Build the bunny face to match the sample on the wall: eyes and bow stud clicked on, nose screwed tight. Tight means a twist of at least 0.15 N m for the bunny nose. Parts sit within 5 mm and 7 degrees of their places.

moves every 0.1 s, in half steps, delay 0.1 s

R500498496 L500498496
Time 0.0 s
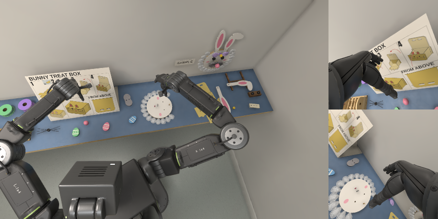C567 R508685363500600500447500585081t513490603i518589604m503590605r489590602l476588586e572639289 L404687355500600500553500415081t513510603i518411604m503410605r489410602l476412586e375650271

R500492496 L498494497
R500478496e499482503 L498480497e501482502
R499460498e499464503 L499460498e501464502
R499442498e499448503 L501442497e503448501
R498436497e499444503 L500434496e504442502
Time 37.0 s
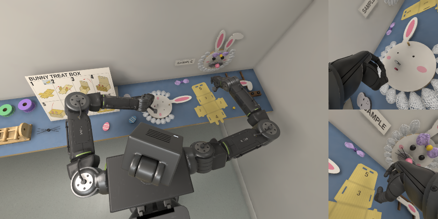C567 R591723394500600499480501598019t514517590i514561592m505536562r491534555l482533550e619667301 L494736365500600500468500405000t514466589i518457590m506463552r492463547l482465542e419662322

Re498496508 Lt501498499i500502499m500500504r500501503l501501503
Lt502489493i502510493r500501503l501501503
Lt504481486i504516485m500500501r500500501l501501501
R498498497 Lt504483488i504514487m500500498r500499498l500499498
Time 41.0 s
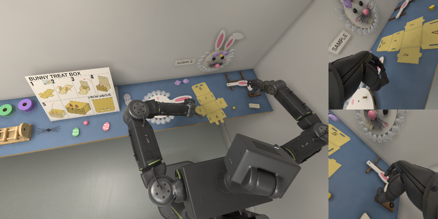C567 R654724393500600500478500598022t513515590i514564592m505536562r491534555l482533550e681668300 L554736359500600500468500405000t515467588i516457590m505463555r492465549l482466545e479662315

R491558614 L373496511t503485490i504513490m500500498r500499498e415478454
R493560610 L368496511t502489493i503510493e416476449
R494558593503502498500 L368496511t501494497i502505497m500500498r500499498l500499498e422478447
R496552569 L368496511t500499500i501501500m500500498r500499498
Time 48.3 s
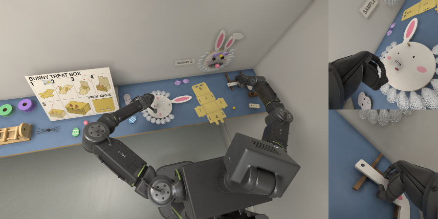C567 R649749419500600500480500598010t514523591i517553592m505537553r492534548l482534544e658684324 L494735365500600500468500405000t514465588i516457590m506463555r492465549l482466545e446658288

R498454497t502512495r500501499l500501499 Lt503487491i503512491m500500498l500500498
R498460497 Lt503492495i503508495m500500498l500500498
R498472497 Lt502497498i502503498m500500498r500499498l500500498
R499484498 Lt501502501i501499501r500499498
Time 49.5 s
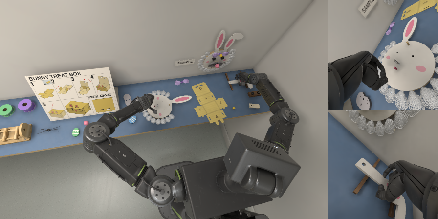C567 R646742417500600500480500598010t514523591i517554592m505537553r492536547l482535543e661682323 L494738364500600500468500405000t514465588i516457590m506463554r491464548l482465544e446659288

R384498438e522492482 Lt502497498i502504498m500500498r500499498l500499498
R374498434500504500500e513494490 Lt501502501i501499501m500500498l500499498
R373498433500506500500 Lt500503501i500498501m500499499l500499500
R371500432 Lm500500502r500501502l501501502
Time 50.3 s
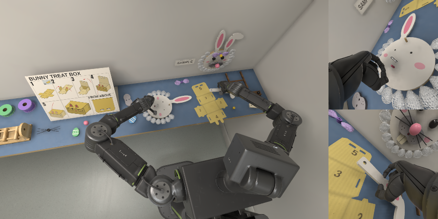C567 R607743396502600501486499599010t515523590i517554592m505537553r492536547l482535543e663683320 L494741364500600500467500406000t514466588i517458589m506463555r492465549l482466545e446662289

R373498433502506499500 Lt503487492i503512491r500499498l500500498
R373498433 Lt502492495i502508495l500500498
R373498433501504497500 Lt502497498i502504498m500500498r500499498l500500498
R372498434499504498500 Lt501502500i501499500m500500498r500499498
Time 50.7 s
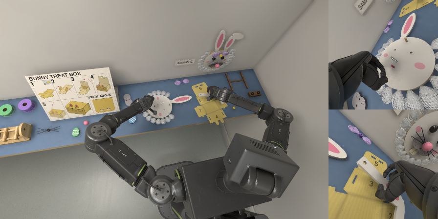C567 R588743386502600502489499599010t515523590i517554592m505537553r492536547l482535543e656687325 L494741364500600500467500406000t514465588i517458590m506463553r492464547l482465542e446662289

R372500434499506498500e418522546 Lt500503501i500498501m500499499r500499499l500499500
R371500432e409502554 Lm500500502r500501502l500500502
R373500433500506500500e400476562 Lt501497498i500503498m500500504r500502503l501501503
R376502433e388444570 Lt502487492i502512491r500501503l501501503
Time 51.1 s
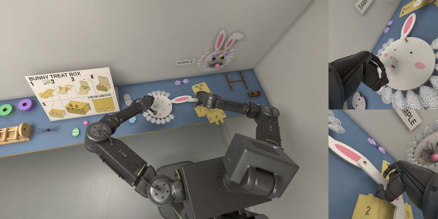C567 R570743377503600501491499600010t515523590i517554592m505537553r492536547l482535543e646690330 L494741364500600500467500406000t514468589i517456591m506462553r492464547l481465543e446662289

R393512442501504497500e386436564 Lt504479485i504518484m500500501r500500501l501500501
R418526455e400448548 Lt503482488i503516487m500500498r500499498l500499499
R449532471e428470528 Lt503487492i503512491
R473524484500502500500e457484515 Lt502492495i503508495m500500498l500500498
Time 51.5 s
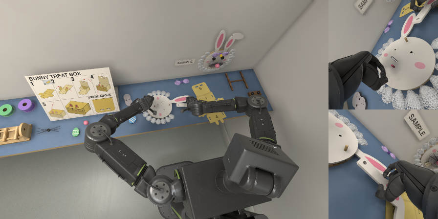C567 R554746368504600502493499600010t515523590i517554592m505537553r492536547l482535543e629682339 L493741364500600500467500406000t514465588i516458590m506462554r492464548l482465544e446661289

Re480494505 Lt501497498i501504498m500500498r499499498l500500498
Lt501502501i501499501m500500498
Rt502512495 Li501498501m500499499l500499500
R501498497 Lt500502501m500500502r500501502l500500502
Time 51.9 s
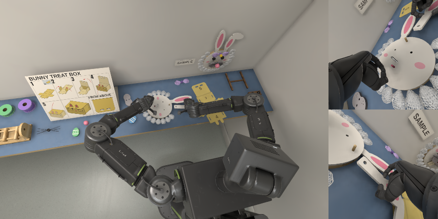C567 R552748366504600502494499600010t516523590i517554592m505537553r492536547l482535543e624680341 L494741364500600500467500406000t514467589i517456591m506462552r491463546l482465542e446661289

Lt501497498i501503498m500501504r500502503l501501503
Lt502487492i502512491r500501503
Lt504480485i504518484
R504498500 L503498498t503483487i503515486m500499498r500499498l500499499
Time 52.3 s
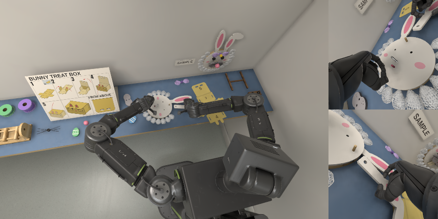C567 R552748366504600502494499600010t516523591i517554592m505537553r492536547l482535543e624680341 L493741364500600500467500406000t514466588i517458590m506463555r491465549l482466545e446661289

Lt503487491i503512491m500500498l500500498
Lt502492495i502508495m500500498l500500498
L502498499t502497498i502503498m500500498r500499498l500499498
Lt501502501i501498501m500500498r500499498l500499498
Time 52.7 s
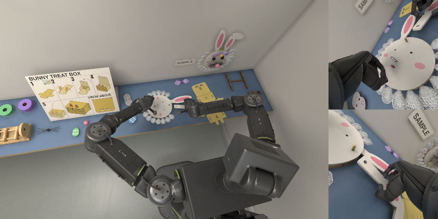C567 R552748366504600502494499600010t516523591i517554592m505537553r492536547l482535543e625680341 L494741364500600500467500406000t514465588i516458590m506463553r491464547l482466543e446661289

Lt500503501m500499499r500500499l500499500
Li499498501m500500502r500501502l501501502
R501500497500498500500 L502500499t500497498i500504498m499500504r500501504l501501503
R499506498500494500500 L503506498t502487491i502512490l501501503
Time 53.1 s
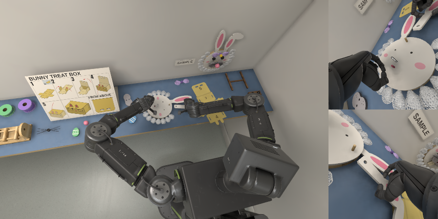C567 R552748367504600502494499600010t516523591i517554592m505537553r492536547l482535543e625680341 L494741365500600500467500406000t514468589i517456591m506463553r492464547l482465543e446661289

R496512498500488500500e497494502 L502516496501498502500t504479484i504518483m500500501r500500501l500500501
R496518498500486500500e493490504 L502526496t504482488i504515487m500499498r500499498l500499499
R496522498500486500500e493490504 L501532497t503487492i503512492m500500498
R499520498500490500500e490494504 L501532497t503492495i503508495m500500498l500499498
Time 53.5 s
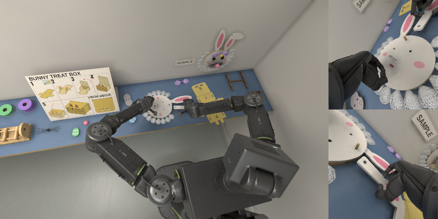C567 R551750366504600502487499599010t516523591i517554592m505537553r492536547l482535543e624679341 L494745365500600500468500405000t513465588i516458590m505462554r492464548l482465544e447664290

R499518498 L501532497t502497498i502503498m500500498r500499498
R502510499500496500500 L502526499t501502501i501498501l500499498
R502506499 L502522499t501502501r500500499l500501500
L502514499t500502501i499498501m500500502r500501502l501501502
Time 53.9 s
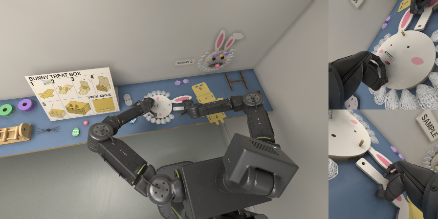C567 R551753366504600502485499599010t516523591i517554592m505537553r492536547l482535543e624679342 L494749365500600500468500405000t514466588i518457590m505462552r492463546l481464542e447666291

Lt501497498i500502499m500501504r500502503l501502503
Lt502488492i502510493
Lt504480486i503517487
L500506496498500501500t504480486i504517487m500499499r500500499l500499499
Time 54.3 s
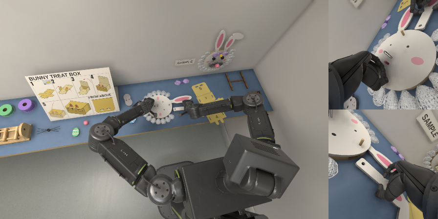C567 R551753366504600502484499599010t516523591i517554592m505537553r492536547l482535543e624679342 L494749365500600501468501405000t514466587i517458588m505463556r492465549l482466545e448667291

R499498498 Lr500499498l500499499
Lt505480486i505518486m500500498
Lt505479486m500500498l500500499
hold
Lt505479485i505518485
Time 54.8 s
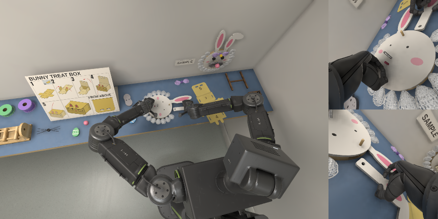C567 R551753366504600502484499599010t516523591i517554592m505537553r492536547l482535543e623679342 L494749365500600501468500405000t514466588i516458589m505463554r492464547l482465543e448667291

Lt505479485i505519485
R498500501 Lt504483488i504516488m500499498r500499498l500499499
Lt503487492i503512492l500499498
Lt502492496i502507496
Lt502497499i501502499m500499498r499499498
Lt501500500i500499501m500500499r499500500
Lt501500500m500501503r500501502l501501502
Lt501496498i500503499m500502505r500501504l501501504
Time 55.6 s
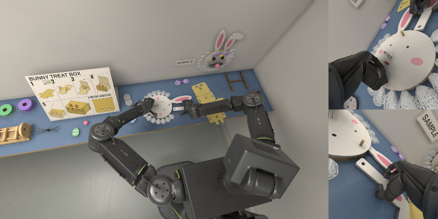C567 R551753367504600502484499599010t516523591i517554592m505537553r492536547l482535543e623679342 L494749365500600500468500405000t514466589i517458589m505461550r491463545l481464541e448667291

R499498498 Lt503487492i503511493m500501505r500501504l501501504
R494498499 Lt504479485i504517486r500500502l500500502
R489498497 Lt505479485i505518486m500499500r500500499l500500499
R486498497 Lm500500498
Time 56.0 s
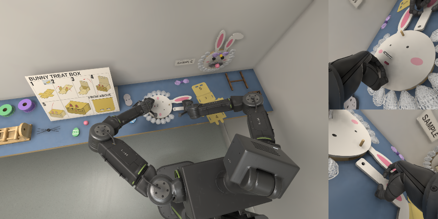C567 R551753366504600502484499599010t516523591i517554592m505537553r492536547l482535543e623679342 L494749365500600500468500405000t514466588i516458589m505463555r491464549l482466545e448667291

R486498497 Lt505479485m500500498
R485498498 Li505519485
R483500496 Lt505478485r500499499
R481500496 Ll500499500
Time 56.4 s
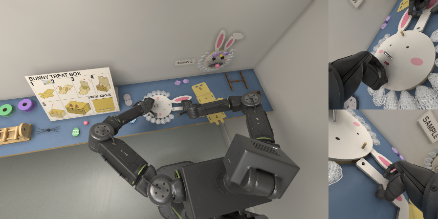C567 R549753366504600502484499599010t516523591i517554592m505537553r492536547l482535543e621680342 L494749365500600501468500405000t514466589i516458590m506463553r492464548l482466543e448667291

R502500499 L500500500500500500500t505479485i505518485l500499499
Lt504483488i504515488m500499498r500499498l500499498
Lt503488492i503511492
Lt502493495i502506495
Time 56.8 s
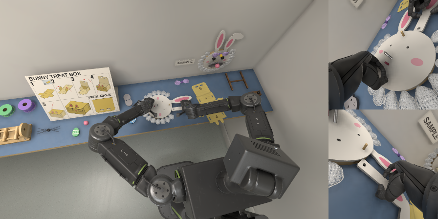C567 R548753366504600502484499599010t515523591i517554592m505537553r492536547l482535543e621680342 L494749365500600501468500405000t514465589i516458590m506462553r492463547l481465542e448667291

Lt501498498i501501499m500499498r500499498l500499499
Lt501500499i501499500m500500501r499500500l500500501
Lt501500500m500501503r500501502l501501502
R501500497 L502504496m500502505r500502504l501502503
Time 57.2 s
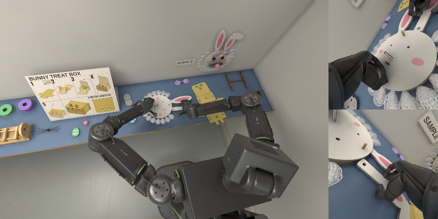C567 R548753366504600502484499599010t516523591i517554592m505537553r492536547l482535543e621680342 L494749365500600501468500405000t514466589i517457590m506461550r492463545l481464541e448667291

R501502497 L502506496l501502503
L502508496t501494496i501505497m500501503r500501503l501501503
L501510497t502485491i502513491
L501510497t504479485i503518485m500499500r500499500l500499500
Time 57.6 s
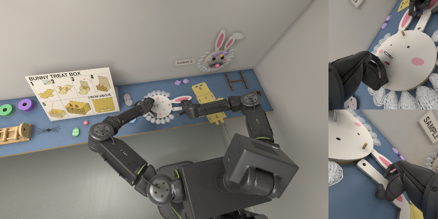C567 R548753366504600502484499599010t516523591i517554592m505537553r492536547l482535543e621680342 L494749365500600501468501405000t514466588i519458589m506463556r492465550l482466545e448667291

R502500499 Li502516488m500499498r500499498l500499499
Li504518486m500500498l500500498
Lt506479486i504518485m500500498r500500498l500500498
Lm500500498l500499499
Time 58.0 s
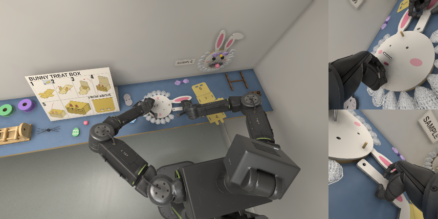C567 R549753366504600502484499599010t516523591i517554592m505537553r492536547l482535543e621680342 L494749365500600501468501405000t512465588i517459590m506463554r492464548l482466544e448667291

Li505519484l500499499
Lt507479485
R494500499 Lr500499499
R490500499 Lt506481487i504516486m500499499l500499499
R485498498501502502500 Lt505485491i503512490m500499498r500499498l500499498
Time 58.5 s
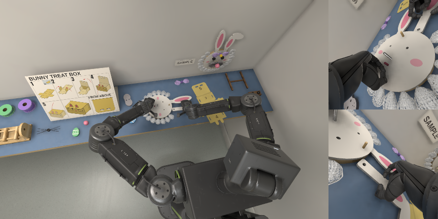C567 R548753366504600502484499599010t516523591i517554592m505537553r492536547l482535543e621680342 L494749365500600501468501405000t512465589i517459590m506463553r492464547l482465543e448667291

R485498498 Lt504490494i502508494
R500500500500500500500 L500500500500500500500t503495498i501504498m500499498r499499498
Lt502500500i500499500
Rt504512495i500487494 L502500499t502500500m500501502r500500501l500501502
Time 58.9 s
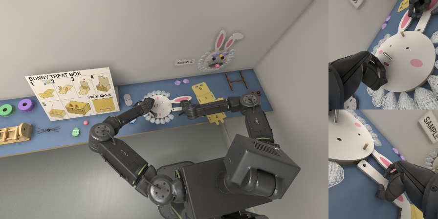C567 R548753366503600502485499599010t515523591i517554592m505537553r492536547l482535543e620681342 L494749365500600501468501405000t513466589i517459590m506461550r492463545l481464541e448667291

Lm500502504r500501503l501502503
Lm500502505r500502504l501502504
Lm500501504r500501504
Lt502496498i501503499m500500503r500501503l500500502
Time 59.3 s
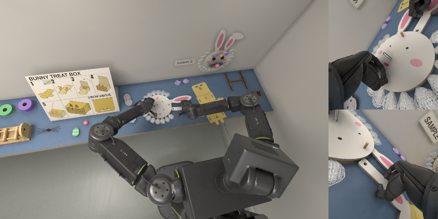C567 R548753366504600502484499599010t517523591i515553592m505537553r492536547l482535543e621681342 L494749365500600501468501405000t513467589i517458590m506463555r492465549l482466545e447667291

R504496500 L501502497t503487493i503511493
R507496500503498501500 L501506497t505479485i505518485m500499500r500500499
R508492502503494501500 L501508497t505478484i504519484m500500498l500500499
R508492502500490500500t499512494i502488494 L501512497r500500498l500499498
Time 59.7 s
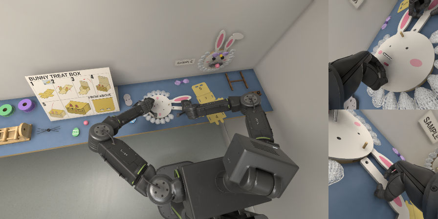C567 R548753366504600502484498599010t519523591i515553592m505537553r492536547l482535543e621681342 L494749365500600501468501405000t513466589i516458590m506463556r492465550l482466545e447667291

R504492502500490500500 Lm500500498r500499498
Lt506478484m500499498
hold
Lr500499499l500500499
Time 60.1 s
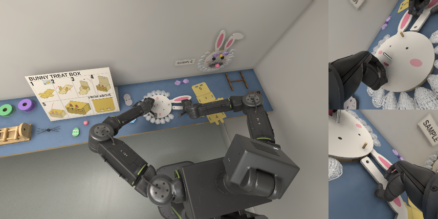C567 R549752366503600503479498598010t518523590i515553592m505537553r492536547l482535543e623680342 L494749365500600502468502405000t513465589i516458590m506462553r492464548l481465544e447668291

Lt505479485m500500499
Lt504483489i504515489m500500498r500499498l500499498
Rt498511495 Lt503488493i503511493
Lt503493496i502506496m500499498r500499498
Lt502498499i501501499m500499498l500499499
R503500501 Lt502497499i501502499m500500501r499500500l501501501
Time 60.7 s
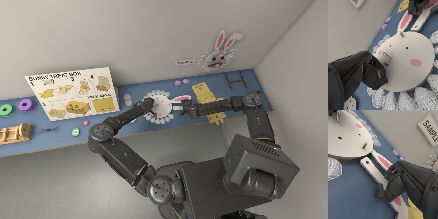C567 R549752367503600503479498598010t517523590i515554592m505537553r492536547l482535543e623680342 L494749365500600502468502405000t513466589i516458590m506461551r492463546l481464541e447668291

Lt503488494i502510494m500501503r500501502l501502502
Lt505480487i504517487
R502500499 Lt505478485i504519485
hold
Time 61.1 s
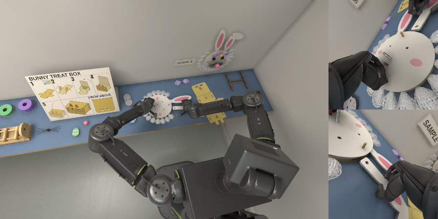C567 R549752367503600503479498598010t516523590i515554592m505537553r492536547l482535543e623680341 L494749365500600501468502405000t513466588i517458589m506462553r492464547l482466543e447668291

Li505520485l500499500
Li505520484m500500499
R500500500500498500500 Lr500500499
R500502500500496500500 Lt506478484
R499504498503492501500
R497504499503492501500 Lt506479484i505518484l500500499
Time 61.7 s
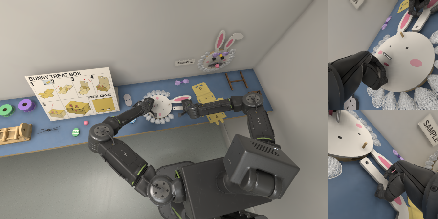C567 R549752367503600503478498598010t516523590i515554592m505537553r492536547l482535543e623680341 L494749365500600502468502405000t513465589i516458590m506462552r492464547l482465543e447668291

R499504498503492501500 Lt504483489i504515489m500499498r499499498l500499498
Rt499511495i503487493 Lt503488493i503511493
Lt503493496i502506496
R500500500 Lt502498499i501501499m500499498r500499498l500499499
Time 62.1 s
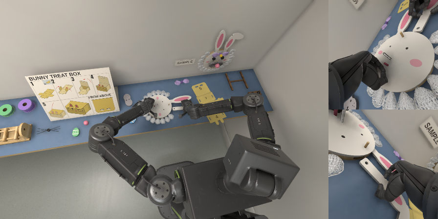C567 R549753367503600505474496597010t516523590i515554592m505537553r492536547l482535543e624680341 L494749365500600502468502405000t513466589i516458590m506461551r491463545l481464541e447668291

Lt501500500i501500500m500501501r500500501l500501501
Lt502493497i501506497m500502504r500501503l501502503
Lt504484491i503514491r500501504
R500498500500502500500 Lt505478485i504519485r500501502
